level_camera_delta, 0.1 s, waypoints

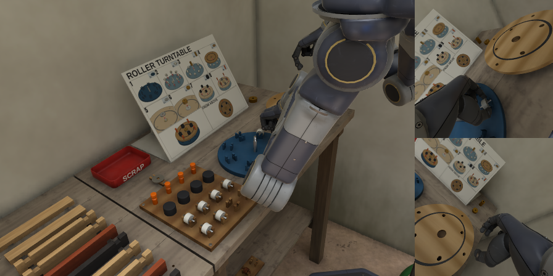R 312 461 1157, 0 100 0, -87 0 50, 40, tips 15 20 124, 24 74 125, 6 74 125, -10 40 66, -21 39 60. L 167 579 900, -2 100 -1, 48 0 -88, 10, tips 15 -28 124, 15 -63 126, 7 -44 68, -10 -42 59, -22 -40 54. Base. Camera 1413, -5 53 85, 100 9 0

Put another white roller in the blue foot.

R500500500500501500501t499499500i501500500m500500500r500501500l500500500 L499500500500500500503t500502500i500498500m500500501r500500500l501500501 B500500500
